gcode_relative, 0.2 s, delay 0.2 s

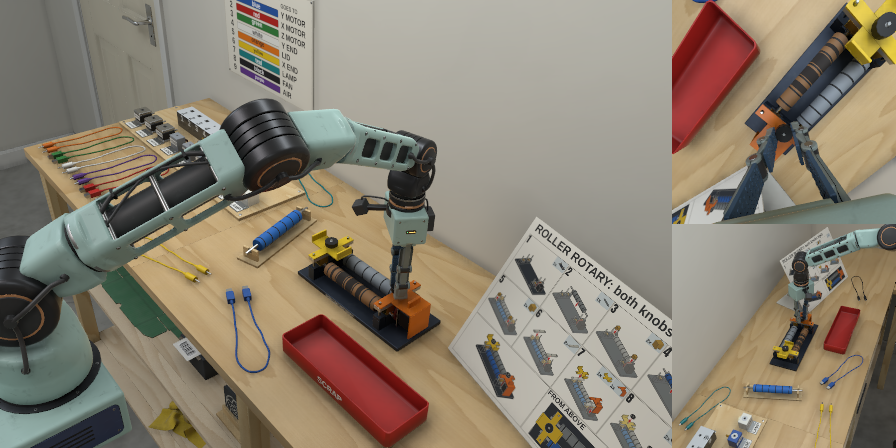R 653 -75 97, 0 0 -100, 53 85 0, 26. Base. Camera -72 -739 888, 54 63 -56, 77 -64 2

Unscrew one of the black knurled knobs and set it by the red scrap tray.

G91 G1 X0.0 Y0.1 Z-0.8 A0.0 B-0.1 C10.4 S37.0
